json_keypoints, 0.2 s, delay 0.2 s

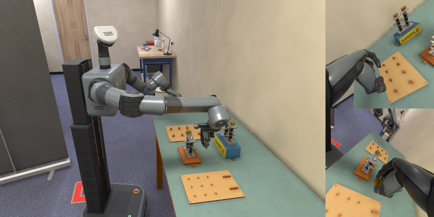R 608 -258 182, 1 0 -100, -12 99 0, 20, tips 17 28 123, 25 65 124, 6 64 125, -13 42 56. L 446 136 204, 0 -1 -100, -97 -25 0, 15, tips 17 -25 108, 26 -69 109, 6 -44 75, -13 -40 67. Base. Camera 478 -1142 754, -8 91 -40, 100 9 0
{"right": {"points": [607.5, -258.4, 302.4, 610.6, -278.3, 182.4, 605.8, -238.6, 182.4], "thumb": [16.5, 28.1, 123.1], "index": [25.2, 65.4, 124.5], "middle": [5.6, 63.9, 124.6], "ring": [-13.5, 41.8, 56.5]}, "left": {"points": [446.3, 137.0, 323.9, 429.1, 132.1, 204.0, 462.9, 140.7, 203.8], "thumb": [17.3, -24.9, 107.9], "index": [25.9, -68.5, 109.4], "middle": [5.6, -44.0, 74.8], "ring": [-13.1, -40.4, 66.7]}, "base": [0.0, 0.0, 0.000]}

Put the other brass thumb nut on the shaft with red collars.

{"right": {"points": [594.5, -233.4, 309.9, 599.3, -244.8, 189.9, 588.6, -221.8, 190.0], "thumb": [17.1, 40.4, 120.0], "index": [25.2, 59.5, 123.1], "middle": [5.6, 57.4, 121.6], "ring": [-13.3, 41.8, 56.4]}, "left": {"points": [446.1, 137.0, 324.0, 428.9, 132.1, 204.0, 462.7, 140.7, 203.9], "thumb": [17.4, -24.0, 108.0], "index": [25.5, -67.8, 109.4], "middle": [5.6, -43.7, 74.5], "ring": [-13.3, -40.3, 65.9]}}
